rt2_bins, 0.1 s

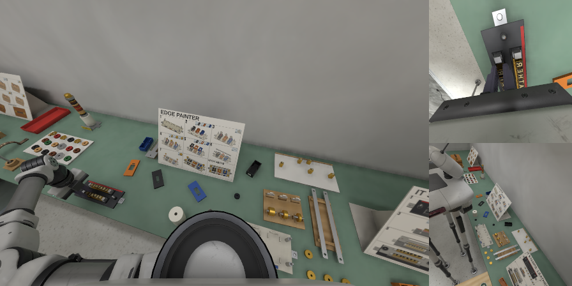R 506 583 39, 0 0 -100, 96 -27 0, 12. Base. Head 0 49. Camera 248 0 674, 66 0 -75, 0 -100 0

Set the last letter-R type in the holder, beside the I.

0 128 127 128 128 128 128 255 128 128 128 128 128
